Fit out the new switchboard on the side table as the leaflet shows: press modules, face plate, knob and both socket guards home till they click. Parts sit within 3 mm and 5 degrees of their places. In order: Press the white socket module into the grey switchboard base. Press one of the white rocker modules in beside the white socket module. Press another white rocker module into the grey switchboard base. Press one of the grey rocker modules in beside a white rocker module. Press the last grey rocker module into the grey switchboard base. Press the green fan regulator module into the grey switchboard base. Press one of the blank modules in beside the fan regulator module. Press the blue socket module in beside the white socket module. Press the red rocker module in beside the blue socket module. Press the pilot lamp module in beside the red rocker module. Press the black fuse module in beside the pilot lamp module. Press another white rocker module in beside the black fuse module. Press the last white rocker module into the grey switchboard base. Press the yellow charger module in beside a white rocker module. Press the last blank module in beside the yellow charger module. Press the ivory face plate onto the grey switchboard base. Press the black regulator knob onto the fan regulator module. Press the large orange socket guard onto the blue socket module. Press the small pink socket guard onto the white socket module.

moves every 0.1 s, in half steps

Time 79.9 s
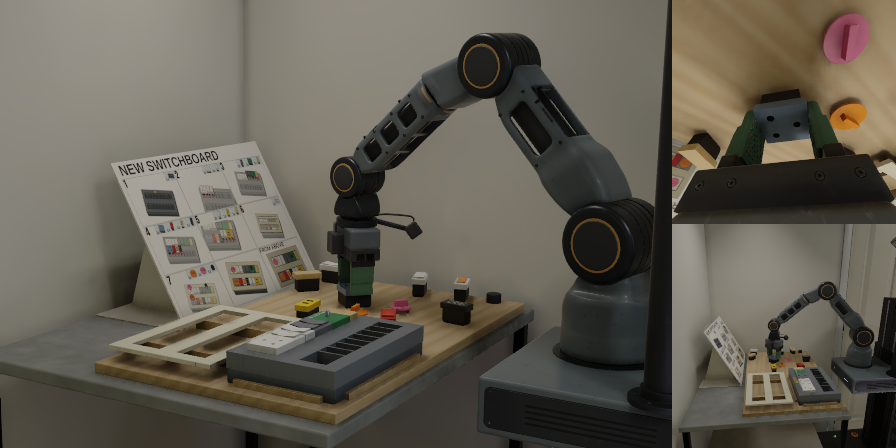C510 R513611717500600500532500405049e563512670

R500466500
R500446500500498500500
R499436492500490500500
R498436480500478500500
R498450462500462498500
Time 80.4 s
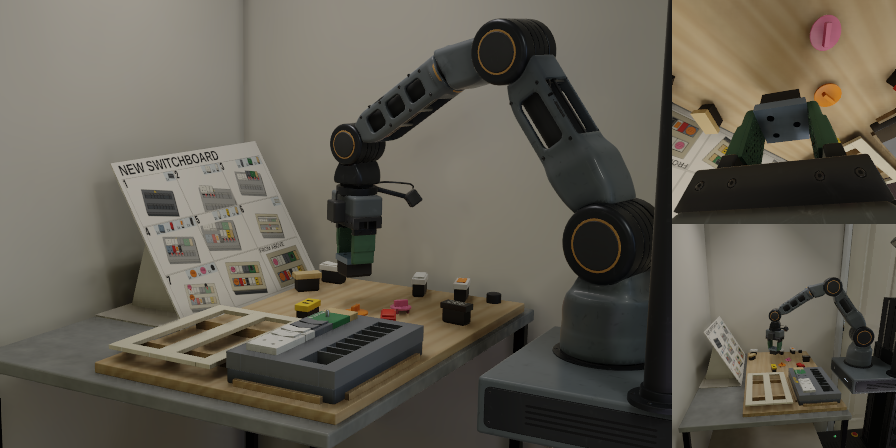C510 R512598715500600501540501408049e568507665

R496472446500444498500
R492488434500430500500
R491496425498424500500
R493498420498422500500
R492500418500422500500
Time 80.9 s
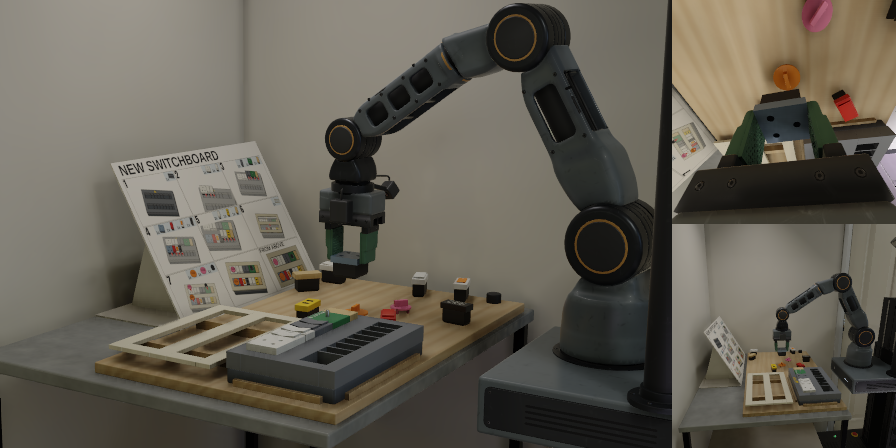C510 R510594694500600500591500459049e571502655

R492500418500422500500
R492500418500422500500
R493500420498422500500
R491500421498420500500
R490500419500420500500
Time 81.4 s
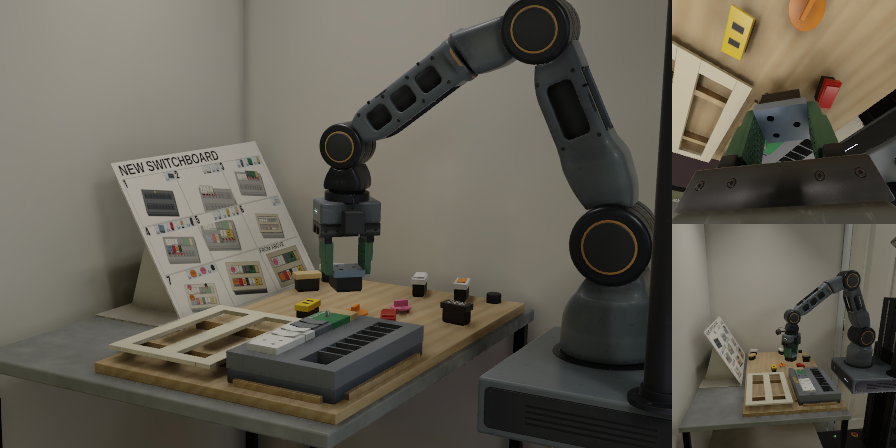C510 R507594672500600500594500533049e574499646

R492500418500422500500
R492500418500422500500
R493500420500422500500
R493498420498420500500
R492498418498420500500
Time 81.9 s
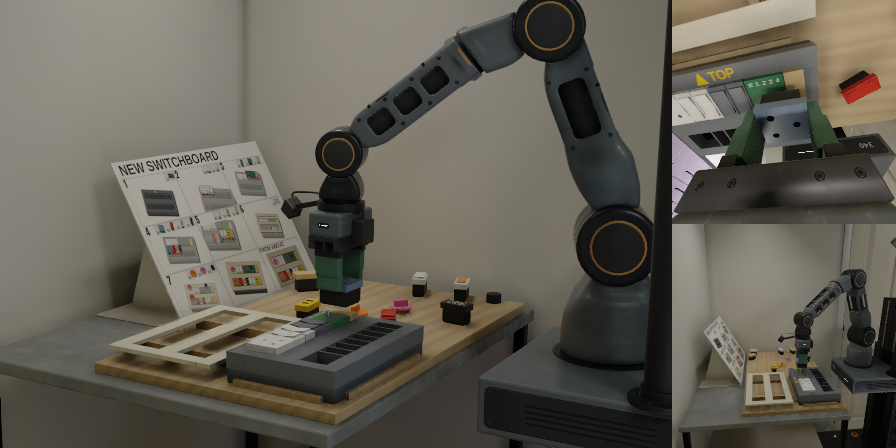C510 R505594649500600500545500589049e576497639

R490500419500422500500
R490500419500422500500
R493500420500422500500
R493500420498420500500
R492500418498422500500
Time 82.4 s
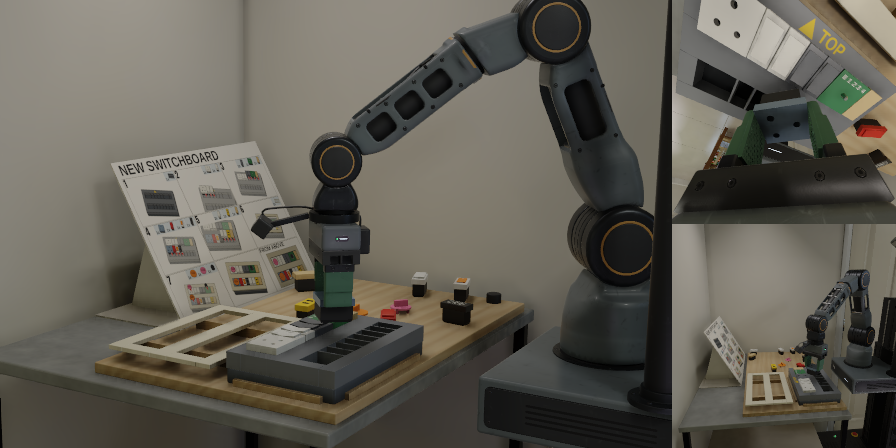C510 R502594626500600500470500595049e574498633

R490500419500422500500
R493500424500424500500
R494500430500428500500
R495504442498438500500
R495508460498456500500
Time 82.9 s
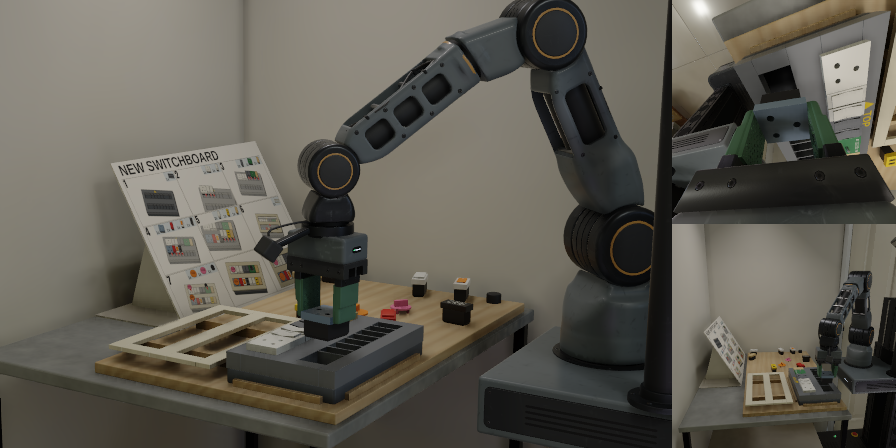C510 R500595608500600500418500557049e571500627

R497512476500472500500
R499510490500488500500
R500506498
hold
R500500500500500500500
R500500500
hold
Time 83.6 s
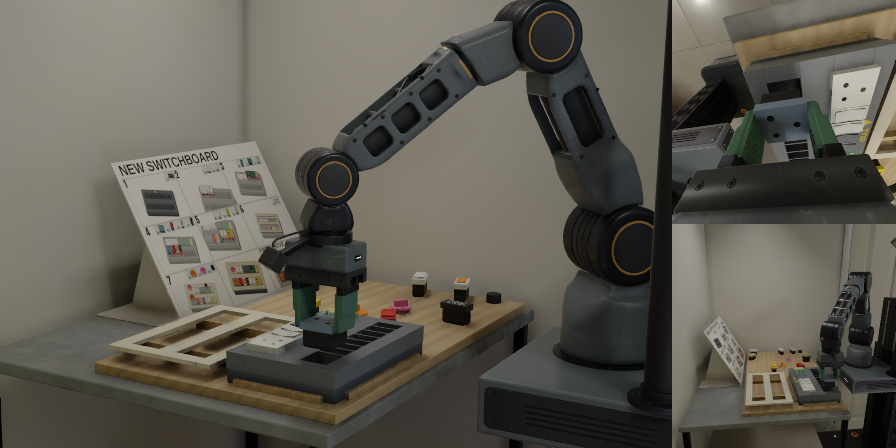C510 R500597605500600500413500550049e569501625

R498502500
R494502499
R492504499
R496506498
R500510500
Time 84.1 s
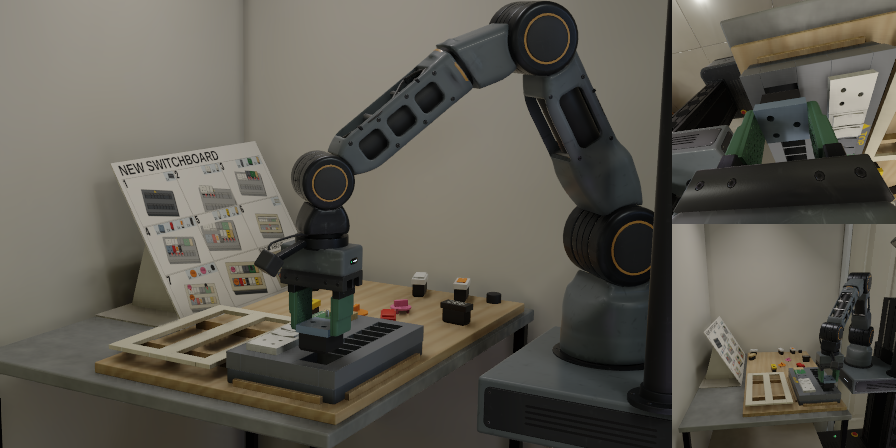C510 R499598605500600500413500550049e568501625

R502516500
R500518500
R500516500
R500516500
R500516500
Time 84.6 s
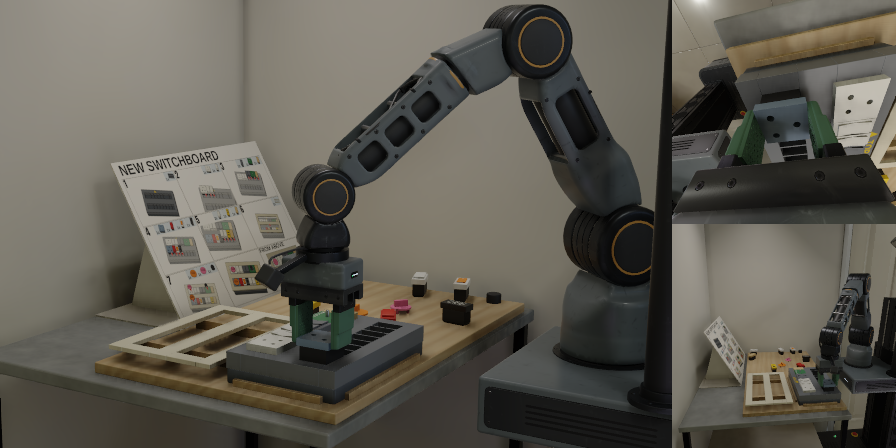C510 R499603605500600500413500550049e565503624

R498518498
R498518500
R500514500
R500508498
R500506498
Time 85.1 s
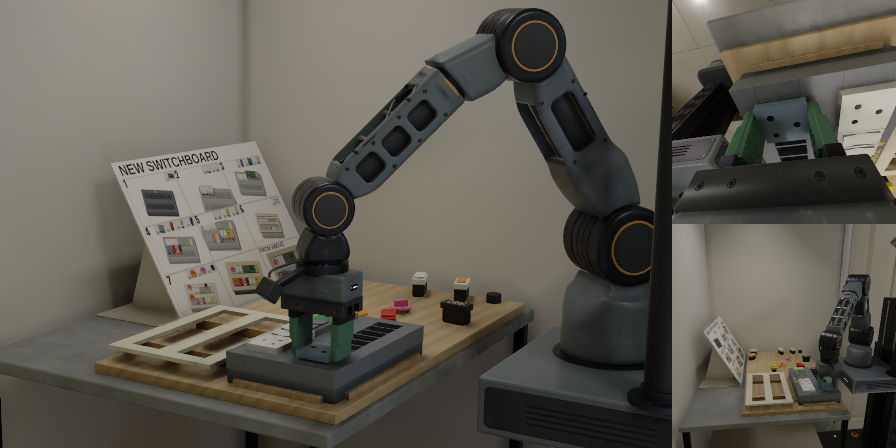C510 R499606605500600500413500550049e563504624

R500508498
R500508498
R500512498
R500516500
R500520498
R500524498
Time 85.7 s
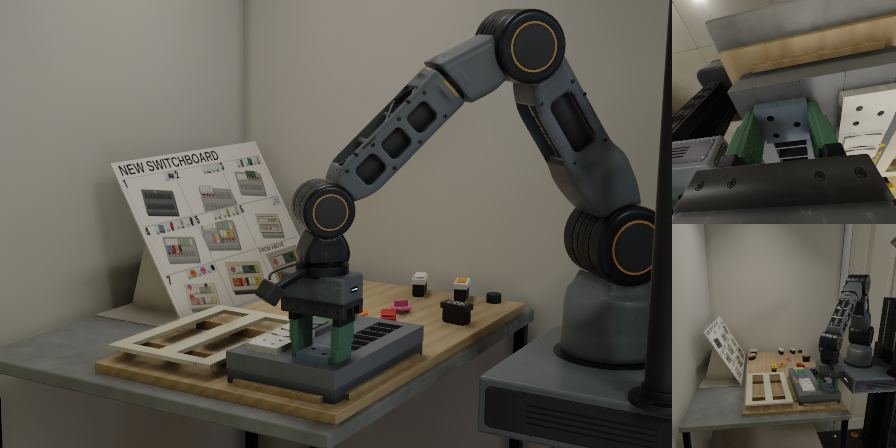C510 R499607605500600500413500550049e563504623

R498526498
R498528498
hold
R500520498
R500506498
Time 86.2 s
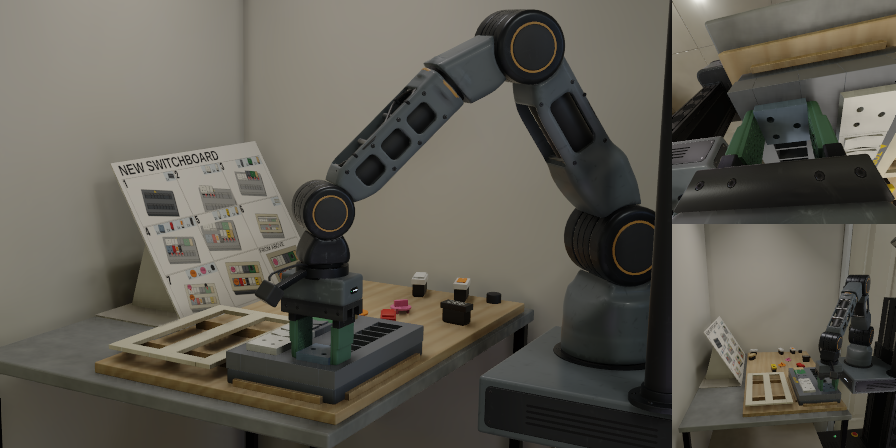C510 R499607605500600500413500550049e563504623

R500498498
R500496498
R500494500
R500494500
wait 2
R500500500
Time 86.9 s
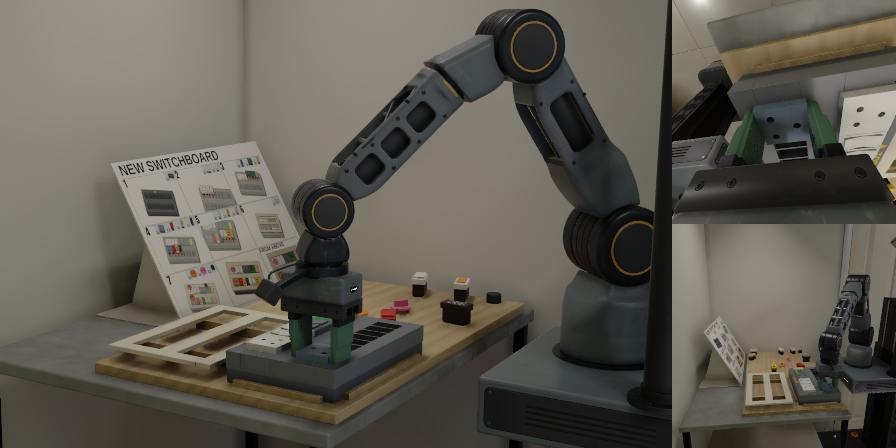C510 R499607605500600500413500550049e563504624

hold
hold
hold
R500500500
hold
hold
hold
R500500500500500500514
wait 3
